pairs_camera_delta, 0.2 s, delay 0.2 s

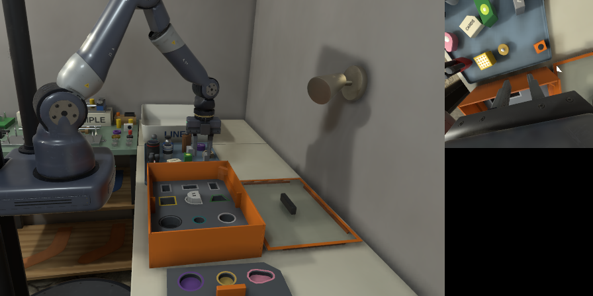R -70 14 1111, -8 93 35, 98 0 22, 37. Base. Camera 533, 7 -93 -36

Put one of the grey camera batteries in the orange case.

position x=+4 y=-13 z=+96 rotation rx=+0.0 ry=+0.6 rz=-0.2 | base forward=+0 left=+0 turn_left=+0.0
